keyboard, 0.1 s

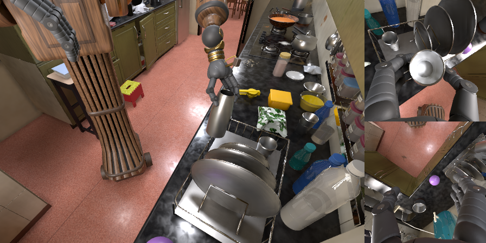R -255 133 295, 2 100 3, 95 -3 30, 114, tips 0 -66 146, 23 66 147, 0 66 147, -23 66 147. L 158 418 526, 21 75 -63, -85 -18 -50, 60, tips 0 41 145, 23 -29 146, 0 -37 147, -23 -35 147. Camera 721, 0 71 71, 100 0 0

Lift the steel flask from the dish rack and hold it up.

R> f12 s4 i1 e1 l1 z3 thumb 0 -4 -1 index 0 2 0 middle 0 2 0 ring 0 2 0 L> a10 f1 k1 e1 x15
